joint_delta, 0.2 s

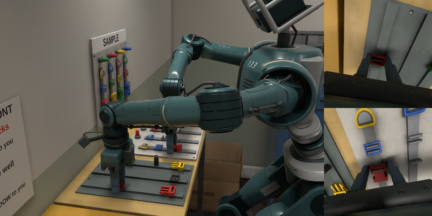R joints 103 -9 -108 86 -74 72 -91, 367 121 19, 0 -1 -100, 1 -100 1, 46. L joints 110 63 -121 95 -82 76 -151, 465 378 15, 0 0 -100, 1 -100 0, 32. Torso joints 280. Base. Camera 170 1119 503, 21 -92 -32, -98 -22 -1

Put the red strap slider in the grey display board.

R519506520503515520497500 L521504512503508531499489 B500500500
